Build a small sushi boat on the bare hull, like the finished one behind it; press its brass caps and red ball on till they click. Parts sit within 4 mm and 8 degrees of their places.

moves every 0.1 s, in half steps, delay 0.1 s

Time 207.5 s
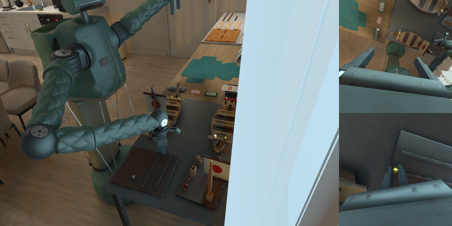C535 R475715466500600500513500401015e377623396 L503571584500600500473500404110e508552704

R587460532
R594470534
R597472534
R595476536
R595476536
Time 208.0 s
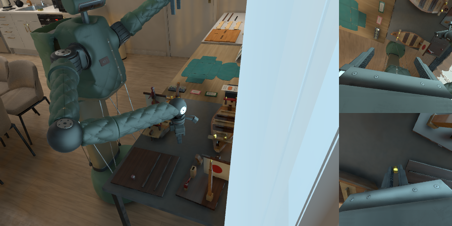C535 R498706474499600500513500401015e399621401 L503571584500600500473500404110e508552704

R595476538e597496542
R593476542
R589476548
R588474553
R580478559
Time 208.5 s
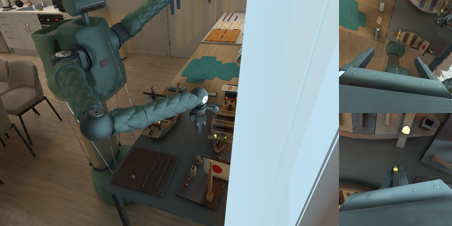C535 R525700485499600500513500401015e424620413 L503571584500600500473500404110e507553704

R577474567
R570474572
R567476577e585496571
R559478581
R554476584
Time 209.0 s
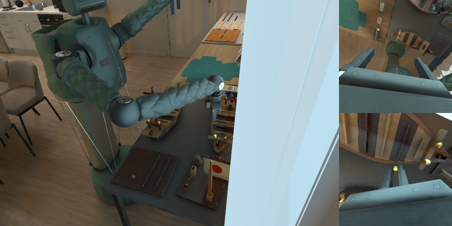C535 R546694504499600500513500401015e446619429 L503571585500600500473500404110e507553704

R549476588
R545476589
R545476592
R545478592
R541480590
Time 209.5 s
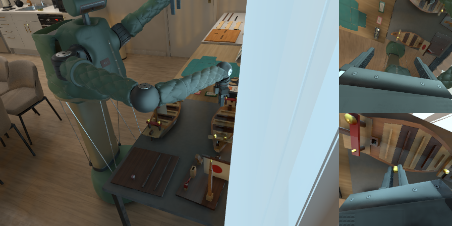C535 R560688528499600500513500401015e464617448 L503571585500600500473500404110e507553704

R540484585
R535492576
R526502558
R514510535
R505512516
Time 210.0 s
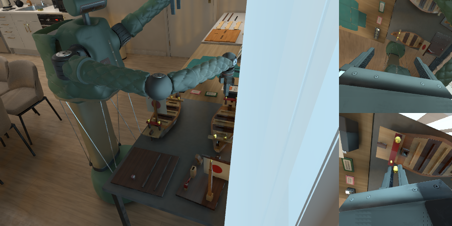C535 R571686550499600500513500401015e475617467 L503571585500600500473500404110e507553704

R500506503
hold
hold
hold
hold
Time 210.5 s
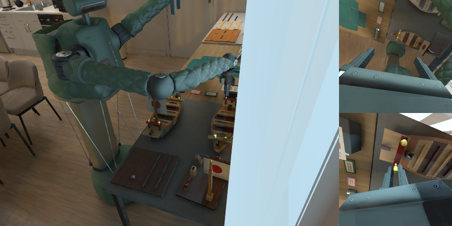C535 R572689552500600500513500401015e477618469 L503571584500600500473500404110e507553704

hold
hold
R496496495
hold
hold
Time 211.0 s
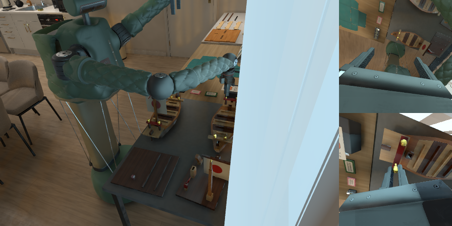C535 R572689551500600500513500401015e476618469 L503571585500600500473500404110e507553704

hold
hold
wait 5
R497504500
R497512500
R497514500
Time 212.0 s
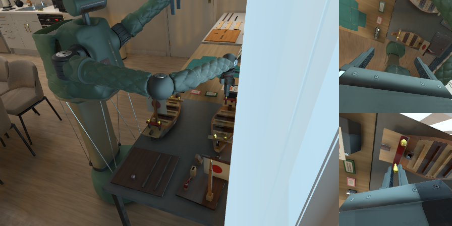C535 R572690551500600500513500401015e476619469 L503571585500600500473500404110e507553704

R497512500
R497512500
R497512500
hold
hold
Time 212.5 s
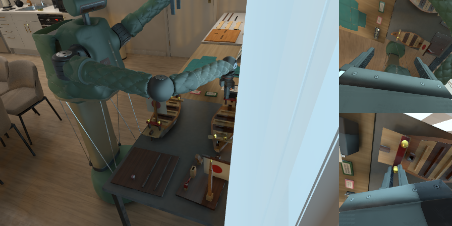C535 R572694551500600500513500401015e477621469 L503571585500600500473500404110e507553704

hold
R496498498500500500513
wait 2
R497496500
R497494500
R497486500
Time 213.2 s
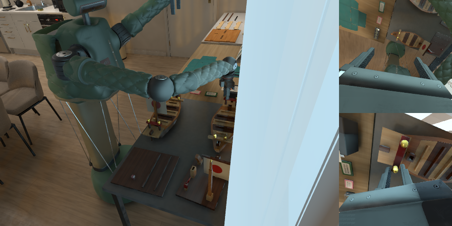C535 R572694551500600500513500401028e476621469 L503571585500600500473500404110e507553704

R497478500
R497476500
R496478498
R496486498
R497492500
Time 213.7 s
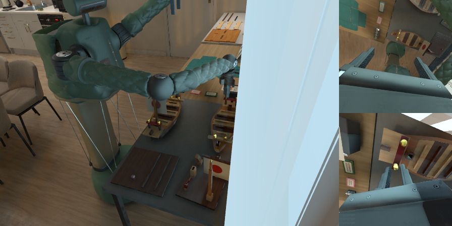C535 R572690551500600500513500401028e476619469 L503571585500600500473500404110e507553704

R497496500502500499473
hold
hold
hold
hold
